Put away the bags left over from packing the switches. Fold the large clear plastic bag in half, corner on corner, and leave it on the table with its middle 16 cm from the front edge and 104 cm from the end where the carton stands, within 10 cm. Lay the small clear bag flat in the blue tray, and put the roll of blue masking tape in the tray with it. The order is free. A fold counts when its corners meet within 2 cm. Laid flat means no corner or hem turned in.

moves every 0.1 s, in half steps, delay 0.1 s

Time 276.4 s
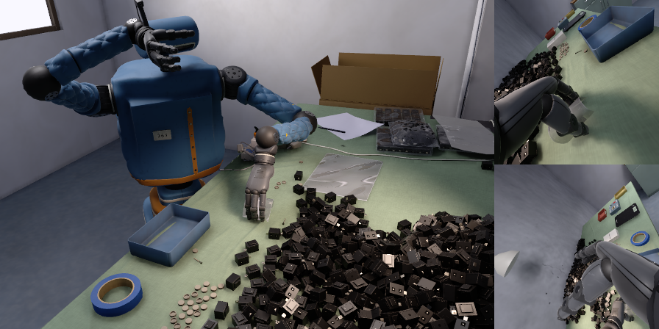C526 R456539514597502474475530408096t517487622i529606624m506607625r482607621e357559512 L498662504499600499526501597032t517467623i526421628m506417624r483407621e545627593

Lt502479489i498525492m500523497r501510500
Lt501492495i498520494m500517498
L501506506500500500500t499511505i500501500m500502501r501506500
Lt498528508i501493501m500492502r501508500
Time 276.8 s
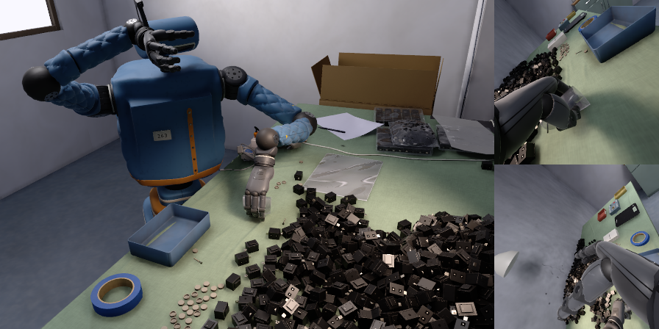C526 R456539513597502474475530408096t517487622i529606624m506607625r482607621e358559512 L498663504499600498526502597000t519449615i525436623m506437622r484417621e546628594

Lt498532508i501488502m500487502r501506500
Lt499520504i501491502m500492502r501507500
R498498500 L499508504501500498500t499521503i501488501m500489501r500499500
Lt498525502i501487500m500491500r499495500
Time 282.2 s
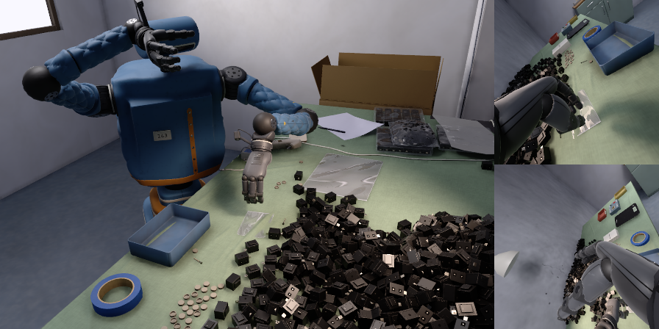C526 R456539514597502474475530408096t517487622i529606624m506607625r482607621e357559512 L497650503499600498526502597013t516468624i525438625m506438624r486438621e546623590

Lt500512500i501490500r499487500
Lt501515500i501486500m500489500r499484500
Lt500518500i502482500m500487501r499487501
Lt500518499i501485500m500481500r499485500
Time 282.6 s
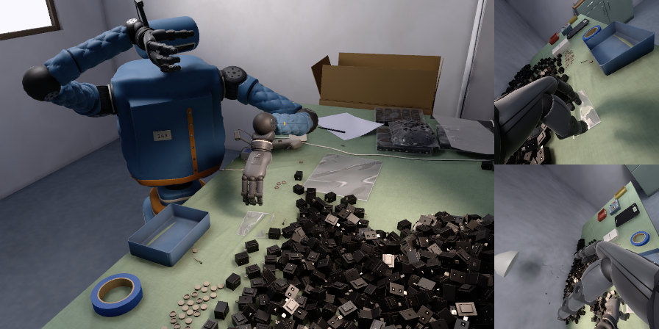C526 R456539514597502474475530408096t517487622i529606624m506607625r482607621e357559512 L497650503499600498526502597045t517485624i526421625m506425625r485421621e546623590

Lt500517500i501485500m500478500r499484500
Lt500517499i502482499m500483500r498483500
Lt501515498i502481497m500486499r498483499
Lt500517495i501487496m500482496r499487497
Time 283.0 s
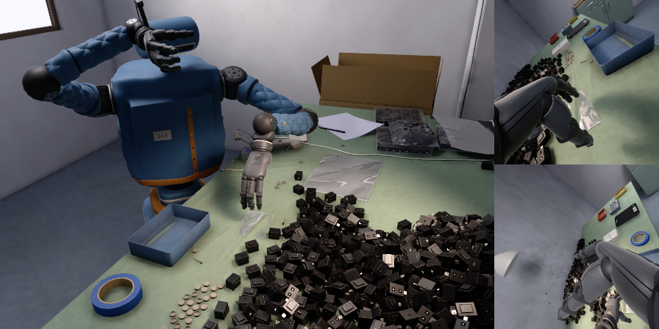C526 R456539514597502474475530408096t517487622i529606624m506607625r482607621e357559512 L497650503499600498526502597090t517507623i529398624m506401625r483400621e546623590

Lt500516494i502484492m500481493r499486495
Lt500517492i502479487m500479488r498480489
L498498500t500514492i501490494m500492496r499493498
L499504488t500504498i500499499m500498499r500496498
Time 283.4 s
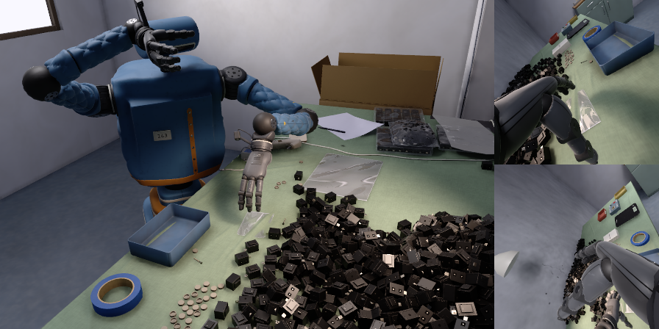C526 R456539514597502474475530408096t517487622i529606624m506607625r482607621e357559512 L497650503499600498526502597096t517524616i531378613m506378615r481380613e546623590

L499514471
L500522457502500500500r500498498
L501528451
L499528463
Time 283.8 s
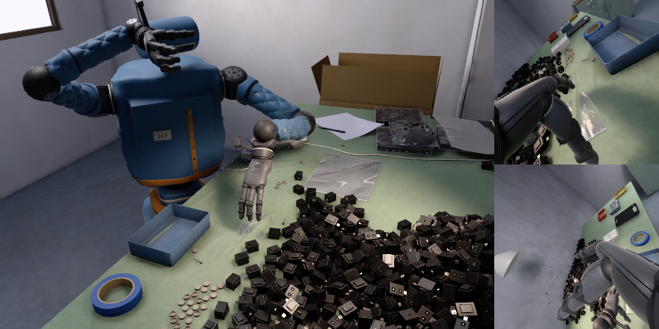C526 R456539514597502474475530408096t517487622i529606624m506607625r482607621e357559512 L497654496499600499526501597096t517525616i531381615m506380616r481380613e543624586

L499526480
L500526490
L499524494
L500520498
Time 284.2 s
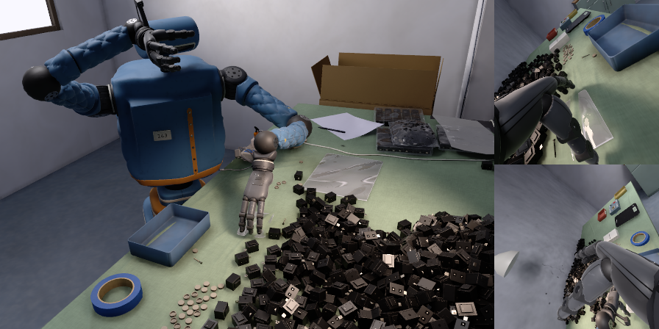C526 R456539514597502474475530408096t517487622i529606624m506607625r482607621e357559512 L497661491499600499526501597096t517524617i531381615m506380616r481380613e539627583

L500516500
L500510502
hold
hold
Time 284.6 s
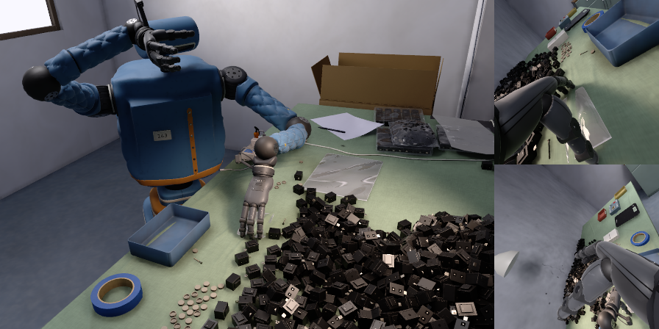C526 R456539514597502474475530408096t517487622i529606624m506607625r482607621e357559512 L497664491499600499526501597096t517524617i531381615m506380616r481380613e539628583

Lt499503498
hold
L498498500t499504498
Lt499505497
L499500502t499505497
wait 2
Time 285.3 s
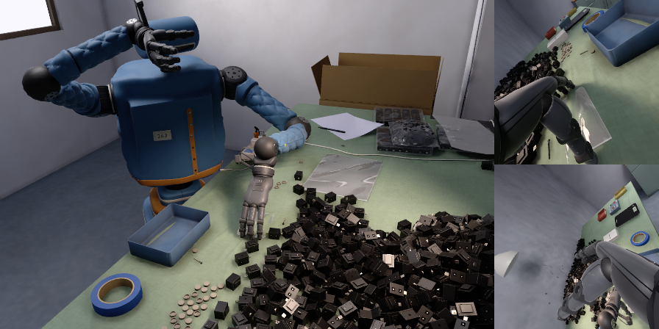C526 R456539513597502474475530408096t517487622i529606624m506607625r482607621e357559512 L497664491500600499526501597096t516528614i531381615m506380616r481380613e539629583

Lt500497502i500501501
Lt500490506i500505502m500503501
Lt500483508i500509504m500505502
Lt500482507i500509503m500506501
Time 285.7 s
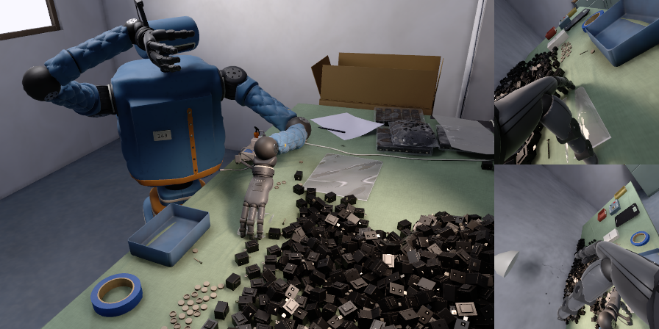C526 R456539514597502474475530408096t517487622i529606624m506607625r482607621e357559512 L497664491499600499526501597096t516524617i530386618m506382617r481380613e539628583

L498498500t500481507i500507503m500505502r500503502
Lt501469508i500512504m500507502r501506504
Lt501465507i500514504m500508502r501506504
Lt501468505i500512503
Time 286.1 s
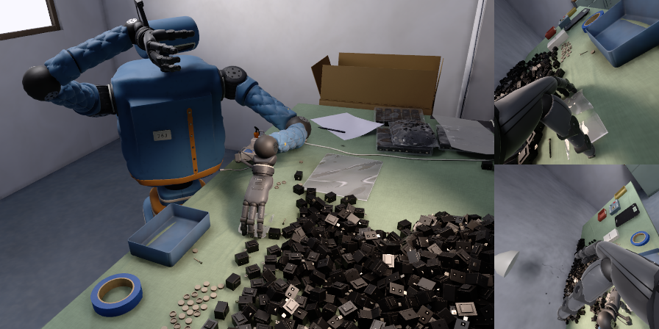C526 R456539514597502474475530408096t517487622i529606624m506607625r482607621e357559512 L497663491500600500526500597096t515512622i529396621m506389619r481384616e539628583

Lt502467501i499514504m500510504r501506504
L500508498t502478501i500506503m500506504r501509504
Lt502485502i500503503m500506505r501511503
L498510499t502490502i500502502m500505502r501510501
